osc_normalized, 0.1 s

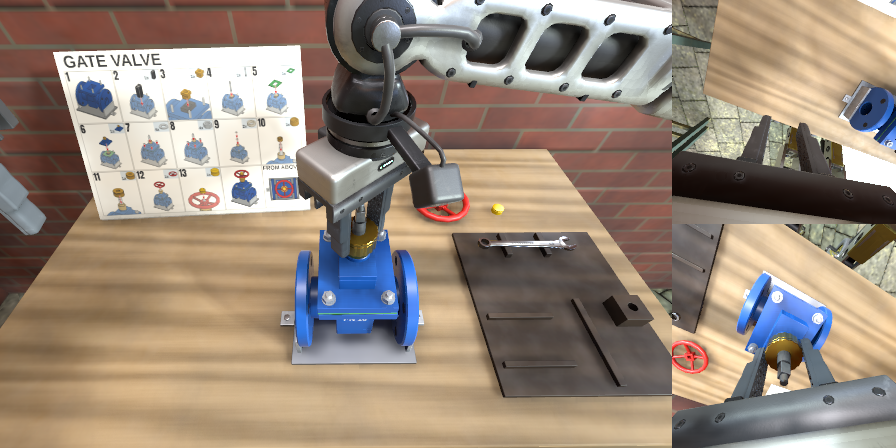R 344 -24 207, 0 0 -100, -66 75 0, 42. L 300 284 274, 0 0 -100, 17 -99 0, 33. Base. Head 0 49. Camera 118 0 476, 66 0 -75, 0 -100 0

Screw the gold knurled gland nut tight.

[0.000, 0.000, 0.000, 0.000, 0.000, -0.314, 0.36, 0.000, 0.000, 0.000, 0.000, 0.000, 0.000, 0.41, 0.000, 0.000, 0.000, 0.000, 0.000]
